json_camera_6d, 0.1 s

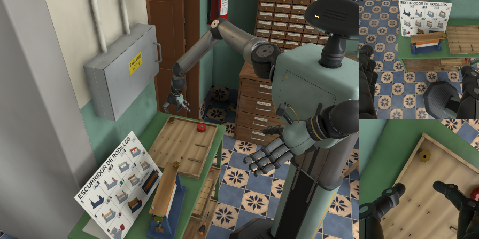R -42 -51 1732, -15 62 77, 95 -13 29, 42, tips 0 -30 145, 23 102 129, 0 29 147, -23 97 134. L 222 76 803, -64 35 68, 44 -56 70, 126, tips 0 76 145, 23 -74 147, 0 -74 147, -23 -74 147. Base. Camera 1195, -3 -77 -63
{"right": {"position": [-0.042, -0.051, 1.732], "rotation": [-0.278, -0.772, 0.572, 0.949, -0.130, 0.287], "gripper": 0.042, "thumb": [0.000, -0.030, 0.145], "index": [0.023, 0.102, 0.129], "middle": [0.000, 0.029, 0.147], "ring": [-0.023, 0.097, 0.134]}, "left": {"position": [0.222, 0.076, 0.803], "rotation": [-0.628, -0.748, -0.213, 0.435, -0.565, 0.701], "gripper": 0.126, "thumb": [0.000, 0.076, 0.145], "index": [0.023, -0.074, 0.147], "middle": [0.000, -0.074, 0.147], "ring": [-0.023, -0.074, 0.147]}, "base": [0.000, 0.000, 0.000]}

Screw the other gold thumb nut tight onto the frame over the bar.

{"right": {"position": [-0.045, -0.046, 1.772], "rotation": [-0.537, -0.695, 0.478, 0.835, -0.357, 0.418], "gripper": 0.042, "thumb": [0.000, -0.030, 0.145], "index": [0.023, 0.103, 0.130], "middle": [0.000, 0.029, 0.146], "ring": [-0.023, 0.101, 0.131]}, "left": {"position": [0.222, 0.076, 0.803], "rotation": [-0.628, -0.749, -0.214, 0.435, -0.565, 0.701], "gripper": 0.126, "thumb": [0.000, 0.076, 0.145], "index": [0.023, -0.074, 0.147], "middle": [0.000, -0.074, 0.147], "ring": [-0.023, -0.074, 0.147]}, "base": [0.000, 0.000, 0.000]}
